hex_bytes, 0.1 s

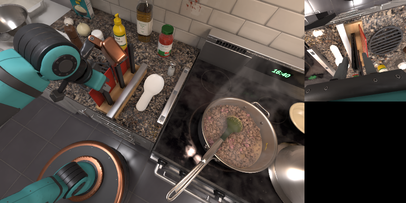R -158 425 259, 14 95 27, -89 0 45, 38. Camera 1512, 5 90 43, 100 -5 0

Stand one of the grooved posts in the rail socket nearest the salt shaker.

7FC807806800800800FF8
